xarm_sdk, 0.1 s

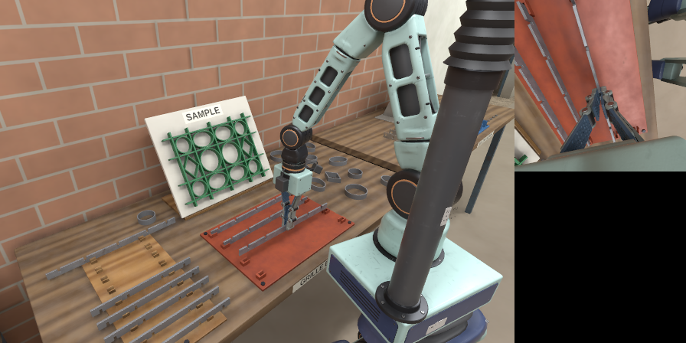R 326 136 62, 0 3 -100, -96 -27 -1, 5. Base. Camera -333 542 650, 80 -37 -48, -42 -91 0
arm.set_servo_cartesian([325.6, 136.4, 62.0, -179.6, 1.8, -74.2])
arm.set_gripper_position(29)
base.move(0.0, 0.0, 0.0)

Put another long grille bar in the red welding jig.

arm.set_servo_cartesian([325.9, 128.9, 58.0, -179.6, 1.5, -72.8])
arm.set_gripper_position(0)
